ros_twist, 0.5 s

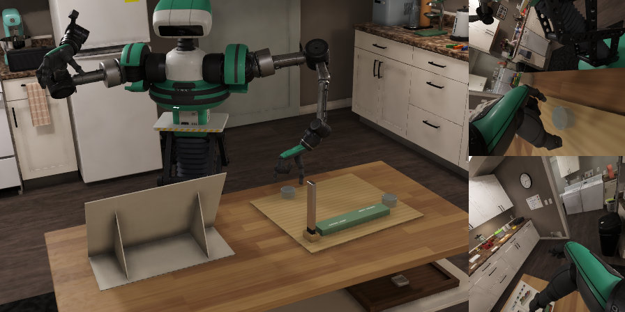R 557 -233 541, 68 51 -53, 59 -80 -2, 96, tips 15 -12 123, 21 106 124, 4 106 125, -13 107 122, -28 104 102. L 279 435 73, 38 -7 -92, 11 99 -2, 54, tips 15 1 125, 15 -94 125, 6 -43 74, -10 -40 66, -21 -39 60. Base. Camera 2175 525 983, -91 -14 -39, -13 99 -4

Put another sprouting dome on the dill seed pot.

right_twist: {linear: {x: 0.000, y: 0.000, z: 0.000}, angular: {x: 0.00, y: 0.00, z: 0.00}}
right_gripper: {position: 0.096}
right_thumb: {thumb_x: 0.000, thumb_y: 0.000, thumb_z: 0.000}
right_index: {index_x: 0.000, index_y: 0.000, index_z: 0.000}
right_middle: {middle_x: 0.000, middle_y: 0.000, middle_z: 0.000}
right_ring: {ring_x: 0.000, ring_y: 0.000, ring_z: 0.000}
right_little: {little_x: 0.000, little_y: 0.000, little_z: 0.000}
left_twist: {linear: {x: -0.001, y: 0.002, z: -0.062}, angular: {x: 0.01, y: 0.01, z: 0.00}}
left_gripper: {position: 0.042}
left_thumb: {thumb_x: 0.000, thumb_y: -0.011, thumb_z: 0.000}
left_index: {index_x: 0.000, index_y: 0.016, index_z: 0.000}
left_middle: {middle_x: 0.000, middle_y: 0.000, middle_z: 0.000}
left_ring: {ring_x: 0.000, ring_y: 0.000, ring_z: 0.000}
left_little: {little_x: 0.000, little_y: 0.000, little_z: 0.000}
cmd_vel: {linear: {x: 0.000, y: 0.000}, angular: {z: 0.000}}
